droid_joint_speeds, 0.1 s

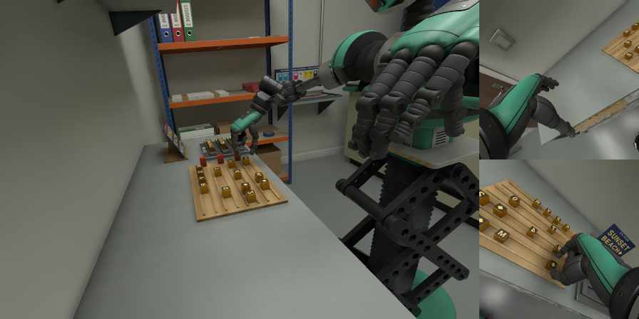R joints 61 52 -59 124 41 -83 59, 486 -137 53, 0 0 -100, 100 6 0, 16, tips 15 26 124, 15 69 125, 7 44 74, -10 41 66, -21 39 59. L joints 79 102 -46 129 91 -75 31, 402 360 234, 0 0 -100, -100 0 0, 96, tips 15 12 123, 21 -106 124, 4 -106 125, -12 -107 122, -28 -104 102. Torso joints 235. Camera 623 563 317, -15 -91 -37, -98 19 -8

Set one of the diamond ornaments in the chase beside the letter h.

[-0.10, 0.00, -0.07, 0.00, -0.14, 0.09, 0.05, 0.84, 0.000, 0.000, 0.000, 0.000, 0.000, 0.000, 0.000, 0.000, 0.000, 0.000, 0.000, 0.000, 0.000, 0.000, 0.000, 0.00, 0.01, 0.00, 0.00, 0.01, 0.01, 0.00, 0.00, 0.000, 0.000, 0.000, 0.000, 0.000, 0.000, 0.000, 0.000, 0.000, 0.000, 0.000, 0.000, 0.000, 0.000, 0.000, 0.000]
